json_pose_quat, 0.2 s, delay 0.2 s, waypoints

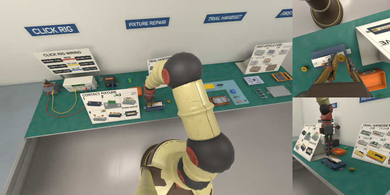R 478 243 79, 0 0 -100, -7 100 0, 25. Base. Camera 44 205 939, 49 7 -87, 15 -99 0
{"arm": {"position": [0.478, 0.243, 0.079], "rotation": [0.003, 0.033, -0.999, 0.001], "gripper": 0.025}, "base": [0.000, 0.000, 0.000]}

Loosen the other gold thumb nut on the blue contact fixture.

{"arm": {"position": [0.477, 0.244, 0.079], "rotation": [0.003, 0.133, -0.991, 0.002], "gripper": 0.036}}
